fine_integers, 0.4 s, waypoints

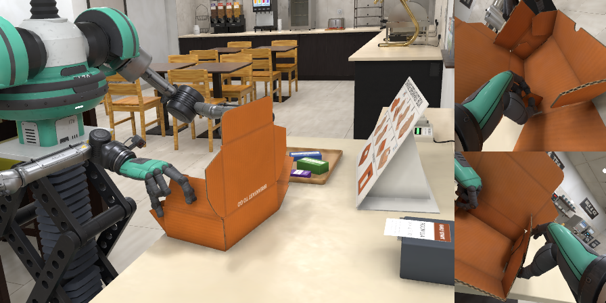R 393 -90 90, 49 -3 -87, 87 -8 49, 85, tips 14 -4 124, 23 95 126, 6 97 125, -10 40 66, -21 39 59. L 491 121 35, 17 -8 -98, -7 99 -9, 0, tips 20 -38 108, 20 -54 106, 6 -46 62, -10 -43 56, -22 -42 51. Base. Camera 943 -921 495, -43 86 -28, 90 43 -5
39325,-9007,9000,20081,18484,4981,8451,1450,-361,12443,2339,9522,12584,581,9658,12524,-987,4002,6598,-2096,3884,5934,49091,12079,3489,-1157,29713,-1228,0,1959,-3774,10796,1978,-5358,10550,649,-4610,6167,-1025,-4280,5561,-2193,-4170,5056,0,0,0

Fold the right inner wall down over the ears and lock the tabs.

40947,-7977,8911,19460,20302,4620,8508,1534,-236,12399,2439,9722,12484,585,9605,12530,-993,4008,6637,-2064,3883,5936,49143,12113,2561,-1064,29857,-1223,0,1957,-5567,9593,2174,-4372,9970,646,-4498,6278,-1062,-4227,5606,-2157,-4171,5070,3,-1,-1
